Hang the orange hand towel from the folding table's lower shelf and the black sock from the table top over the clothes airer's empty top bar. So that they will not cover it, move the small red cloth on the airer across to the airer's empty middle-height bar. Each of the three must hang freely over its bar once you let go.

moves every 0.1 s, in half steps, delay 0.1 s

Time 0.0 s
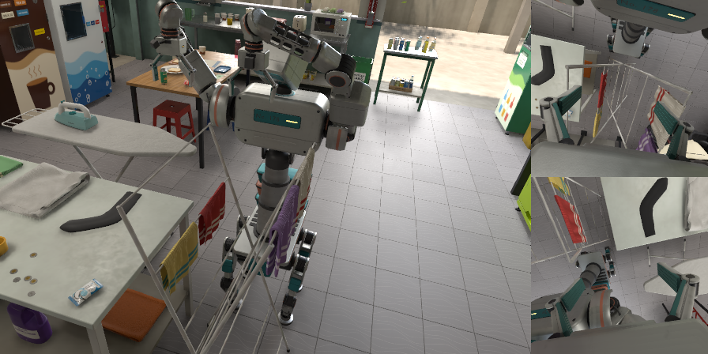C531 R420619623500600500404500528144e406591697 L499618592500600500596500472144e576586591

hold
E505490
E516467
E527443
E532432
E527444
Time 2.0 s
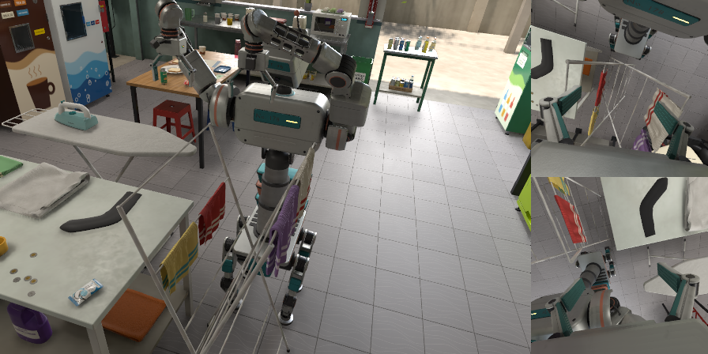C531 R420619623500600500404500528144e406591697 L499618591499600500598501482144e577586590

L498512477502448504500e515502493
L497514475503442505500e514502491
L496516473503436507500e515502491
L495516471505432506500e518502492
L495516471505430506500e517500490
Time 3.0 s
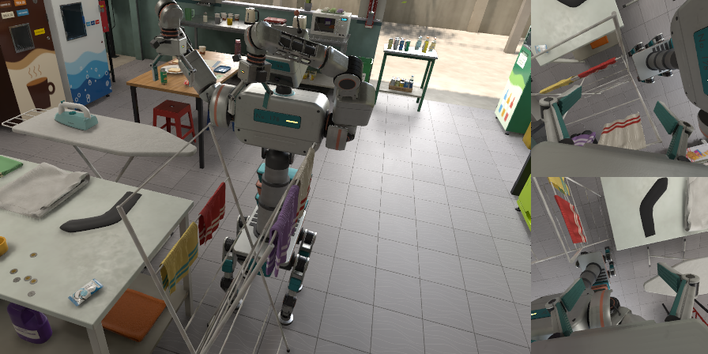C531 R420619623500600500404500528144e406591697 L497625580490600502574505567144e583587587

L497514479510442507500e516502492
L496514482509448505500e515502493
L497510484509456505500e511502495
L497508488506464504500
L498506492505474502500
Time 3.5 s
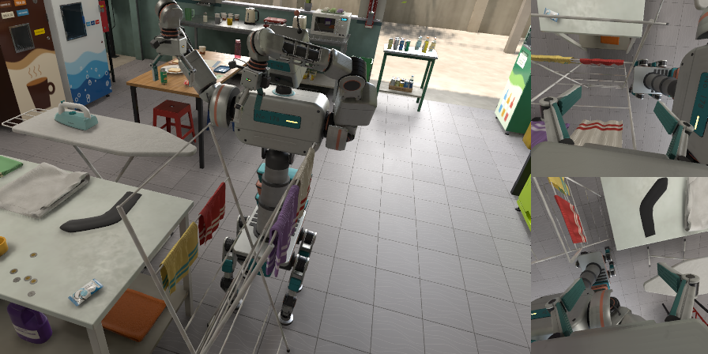C531 R420619623500600500404500528144e406591697 L496628575485599504540502592144e586587585

L499504494503484501500
hold
hold
hold
L490526502501500502487
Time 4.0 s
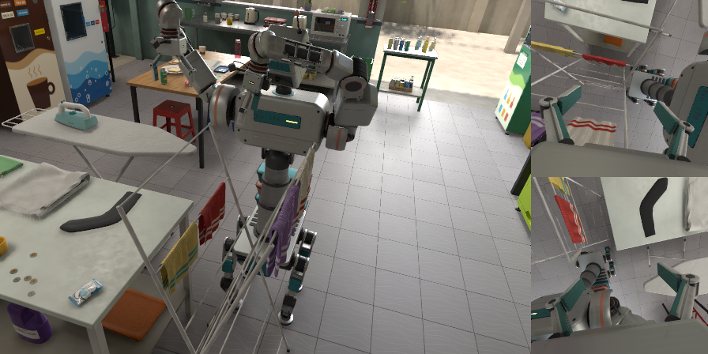C531 R420619623500600500404500528144e406591697 L496629574484599505528500596144e587587585

L481554502503500505465
L468590502502500508500
L461612501502500510460
L454626501503500512473e499548445
L453630504504500514472
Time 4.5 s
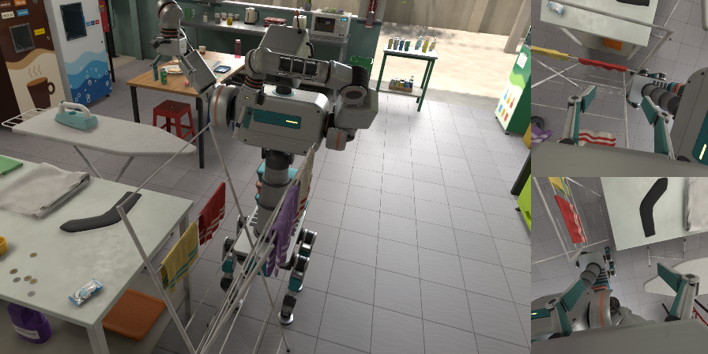C531 R420619623500600500404500528144e406591697 L491644574479598506528500596093e587592579

L453634504504500514500
L456634505503500512488
L460636503502500510500
L465632505
L476614505
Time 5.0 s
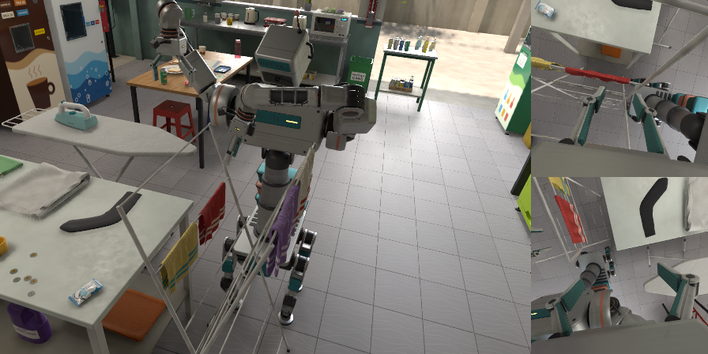C531 R420619623500600500404500528144e406591697 L481673575472596508528500596061e584604568

L483586506
L492552502501500502500
L496524502
hold
L500500500
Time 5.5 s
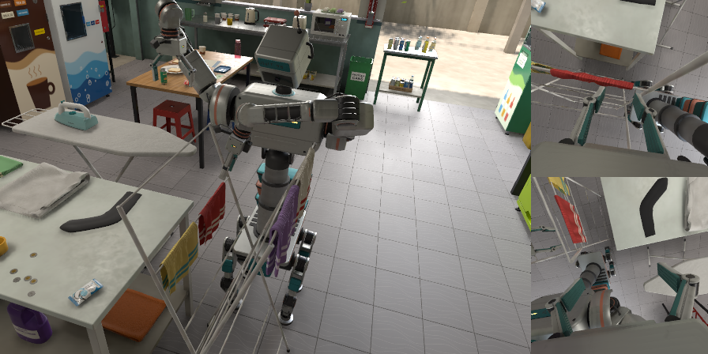C531 R420619623500600500404500528144e406591697 L478687576471595509528500596061e580612563

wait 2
L494522501
L486544502e481512498
L479564503
L477568502
L478562501
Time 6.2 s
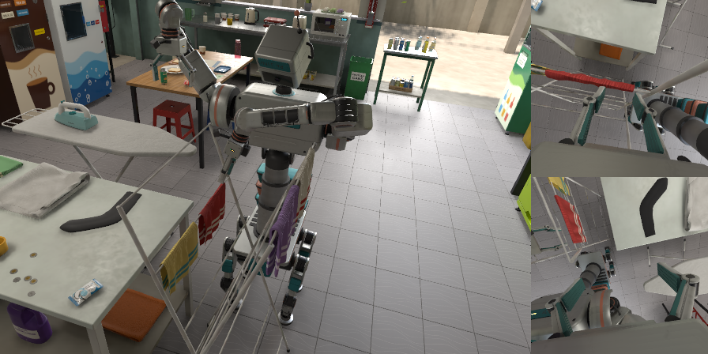C531 R420619623500600500404500528144e406591697 L476693576471595509528500596061e578614562

L484554503
L488540503
L490530502
L495518503
hold
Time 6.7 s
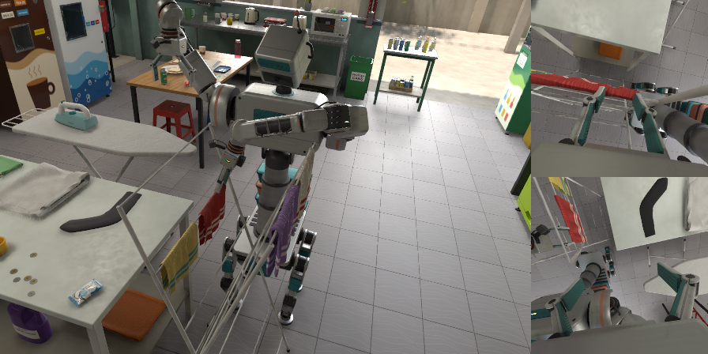C531 R420619623500600500404500528144e406591697 L473704577471595509528500596061e573619561

hold
hold
hold
hold
hold
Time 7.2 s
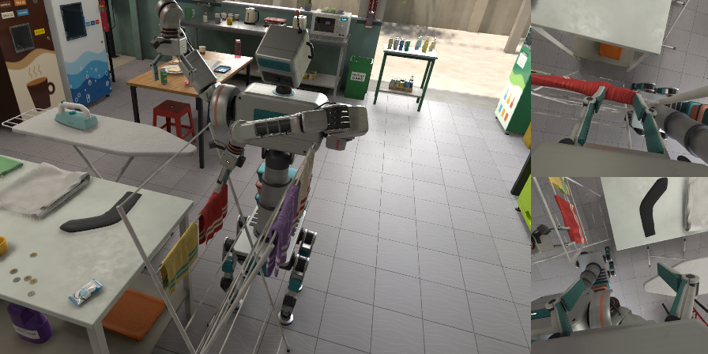C531 R421619623500600500404500528144e406591697 L473704577470595509528500596061e573619561

hold
hold
hold
hold
hold
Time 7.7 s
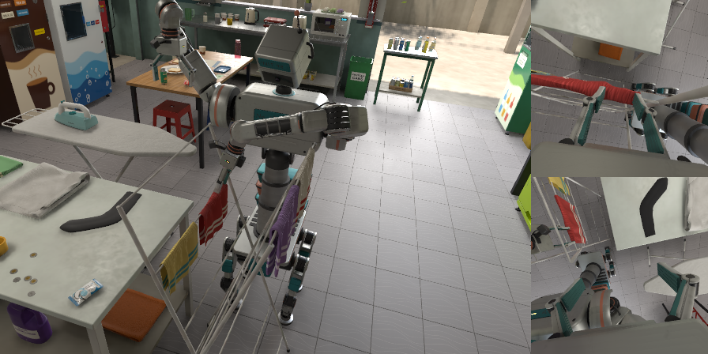C531 R421619623500600500404500528144e406591697 L473704577470595509528500596061e573619561

hold
hold
hold
L498508501500502500490
L498508501500502500490
